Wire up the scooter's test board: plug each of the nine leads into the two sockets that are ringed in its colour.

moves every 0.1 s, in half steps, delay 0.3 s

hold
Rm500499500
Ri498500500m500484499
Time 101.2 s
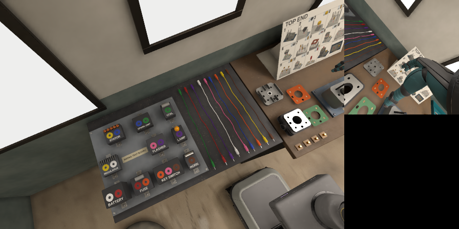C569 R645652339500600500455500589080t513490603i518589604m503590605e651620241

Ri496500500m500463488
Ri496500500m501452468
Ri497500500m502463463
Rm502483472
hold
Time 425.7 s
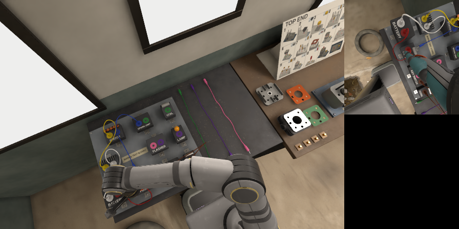C569 R469676235556560443459580543023t547587562i522620581m504626590e533614254

R489494508
R489496508
R491496506
R493496505
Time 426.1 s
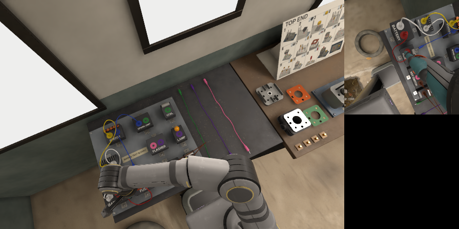C569 R467675235556560443459580543023t547587562i522620581m504626589e531615254

hold
hold
hold
hold
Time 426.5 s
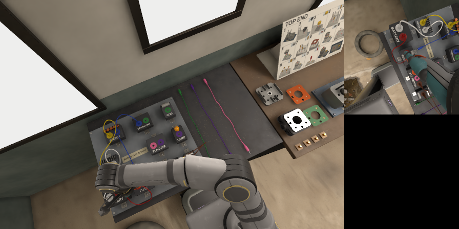C569 R465675236557560443459580543023t547587562i522620581m504626589e529616254

R502496502
R504492501
R507488503
R509486502m500499500
R509486504m500503496
R509484504m500503496
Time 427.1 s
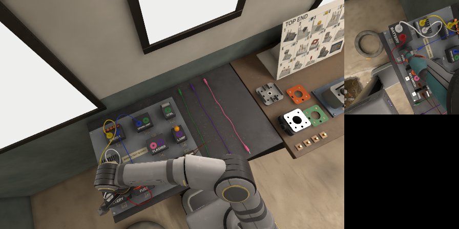C569 R465674237556560443459580543023t547587562i522620581m504626589e529616254

R507484503
R507484503
R507484503i501500500m500503496
R507484505m500500499
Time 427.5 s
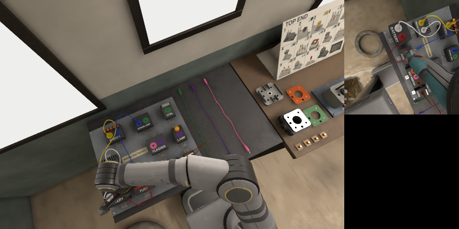C569 R466672237556560443459580543023t547587562i522620581m504626590e530615253

R509484504m500504494
R509484504m500501497
R509484502m500505492
R507486503m500500498
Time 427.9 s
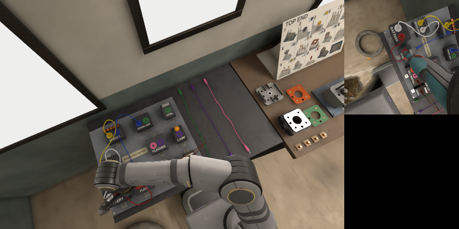C569 R467670237556559443459580543024t547587562i522620581m504626589e531614253

R505486503m500499500
R505484503m500499500
R505484503m500503496e505500503
R505482503
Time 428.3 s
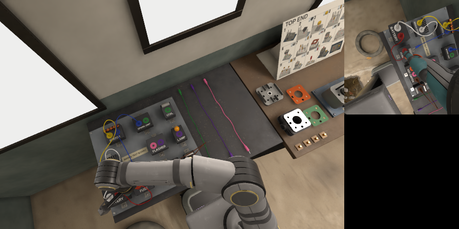C569 R468668238556560443459580543024t547587562i523620581m504628588e533613252

R505484503
R505484503
R504484501i499500501
R504482501
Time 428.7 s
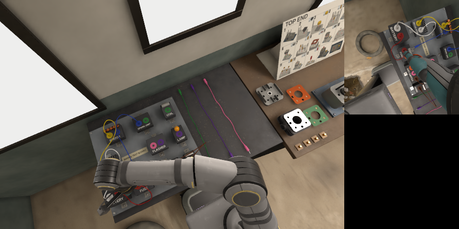C569 R468666238556560443459580543023t547587562i523620581m504626590e533612252

R504482501m500499500
R505482503i500500499m500503497
R505484503
R505484503i501501498
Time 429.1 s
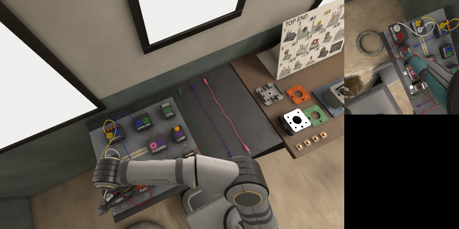C569 R469663238556560443459580543024t547587562i522621581m504626589e534612252

R505484503i501501499m500500499
R505484503i501502498m500500499
R505484503
R505484503i500502498m500499500
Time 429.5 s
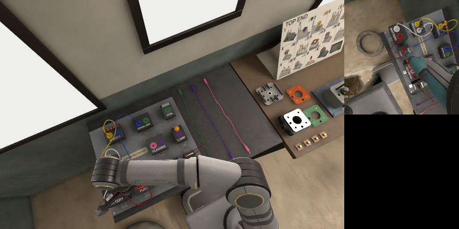C569 R469661238556560443459580543024t547587562i522619583m504628587e534611251

R505484503m500503496
R504484501
R504484501
R504484501
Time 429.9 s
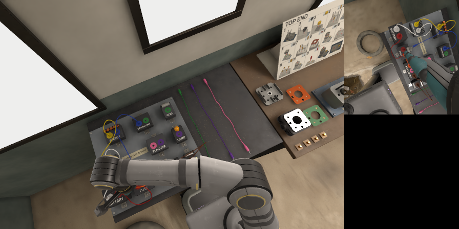C569 R470658239556560443459580543023t547587562i523621581m504625590e535611251

R505484503
R505484503
R505482503
R505482503
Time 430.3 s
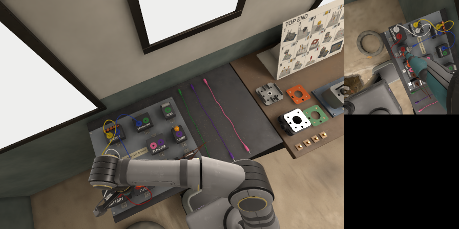C569 R470656239556560443459580543024t547587562i522621581m504626589e535610250

R505484503
R504484501m500499500
R504484501m500503496
R504484501m500503496
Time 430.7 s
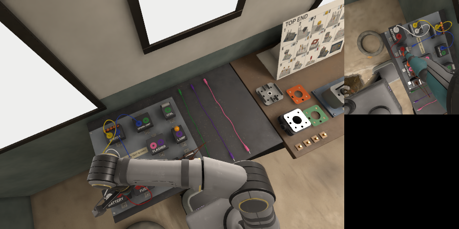C569 R471653239556560443459580543024t547587562i522621581m504626589e535610250

R505486503
hold
hold
hold
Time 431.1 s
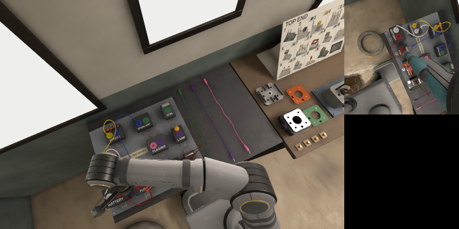C569 R471651239556560443459580543024t547587562i522621581m504626590e536609249

hold
hold
hold
hold
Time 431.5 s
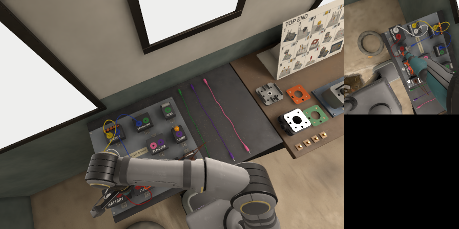C569 R472650239556560443459580543024t547587562i522621581m504626589e536609249

hold
Ri500499500
Rt503498501i499498502m500500499
Rt516482511i496491509m499480513
Rt517457527i493481515m499438513
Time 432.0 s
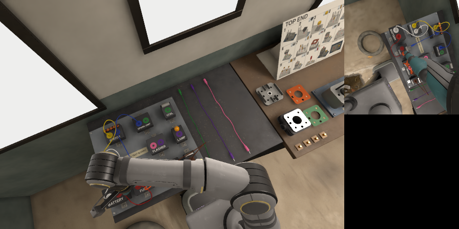C569 R472650239556560443459580543024t547587562i522621581m504626589e536609249

Rt498434538i492475517m501416485
Rt461422533i494479512m502433460
Rt454438519m502469460
Rt461462504
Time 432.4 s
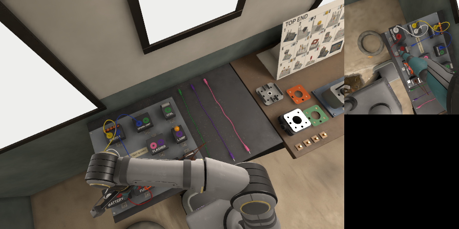C569 R472650239556560443459580543021t560572572i518610592m503603604e536609249

Rt481483497m500499493
Rt490493498
Rt496497499
hold
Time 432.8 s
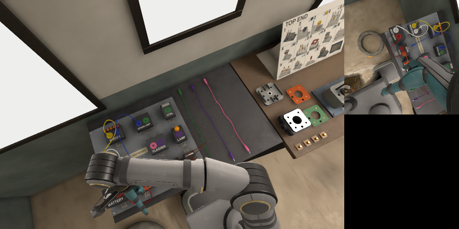C569 R472650239556560443459580543053t522496605i513588604m505537565e536609249

hold
hold
Re496490480
Re495482464
Re493476453
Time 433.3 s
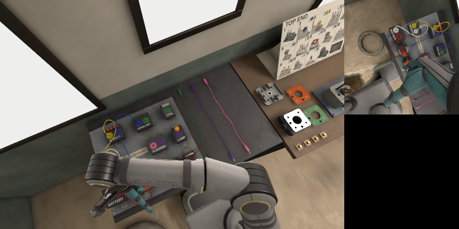C569 R472650239556560443459580543060t513489603i513587604m505536562e536609249

Re492478451
Re490480451
Re491484453
Re489486457
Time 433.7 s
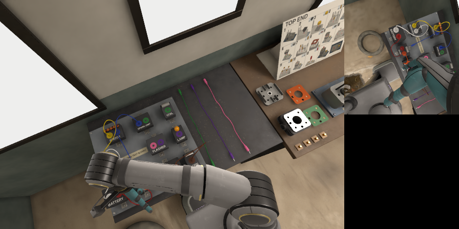C569 R472650239557559443459580543060t513489603i513587604m505536562e535607245

Re490490461
hold
hold
hold
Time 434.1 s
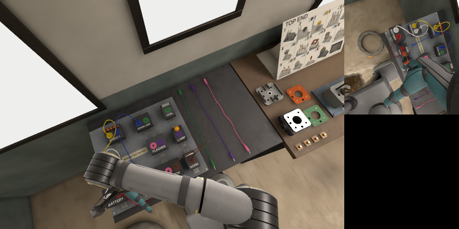C569 R471650239557559443459580543060t513489603i513587604m505536562e534604237

hold
hold
R497502505499496504500t500503501i500497501
R490504510498490511500t500508501i500492498
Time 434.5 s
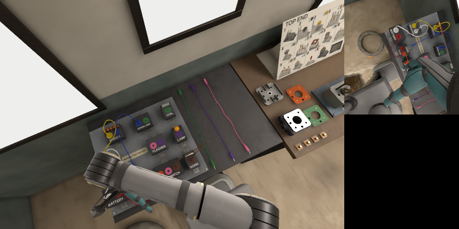C569 R472650239556560443459580543060t513489603i513587604m505536562e533603234

R477510519496480519500t500511498i500488493
R467514527494468530500t500511493i500489489
R456518535490458541500t499512488i500490488
R449522543489452547500t500510488i501490492
R444524546488448551500t500512492i501490496
